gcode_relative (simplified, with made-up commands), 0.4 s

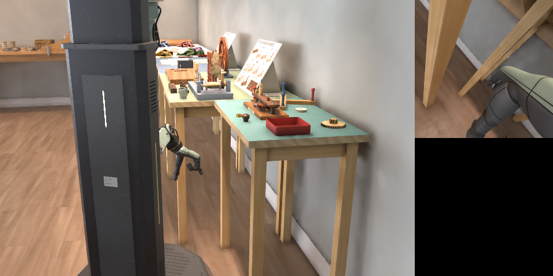R 514 -25 473, 0 0 -100, 69 -72 0, 83, tips 19 -13 147, 20 125 148, 8 53 90, -13 49 79. Base. Camera -1243 -601 1216, 92 25 -29, 26 -97 -1

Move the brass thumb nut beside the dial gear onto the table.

G91 G1 X0.1 Y0.0 Z-35.9 A0.0 B0.0 C0.0 S82.3
